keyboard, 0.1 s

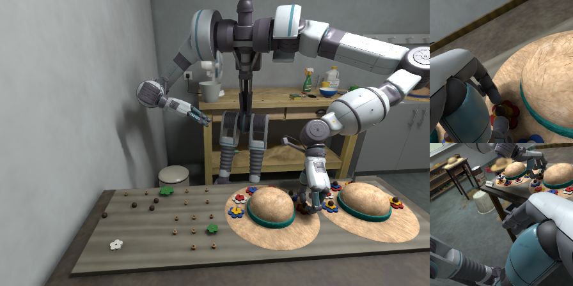R -85 339 1051, 58 62 53, 65 4 -76, 119, tips 21 -14 152, 30 130 154, 6 130 155. L 300 507 593, -13 99 -5, -8 4 100, 12, tips 24 -34 133, 26 -79 135, 9 -55 81. Base. Camera 541, 0 41 91, 100 1 0

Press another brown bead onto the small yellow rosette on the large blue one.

L> r1 z3 thumb 0 -2 0 middle 0 0 2
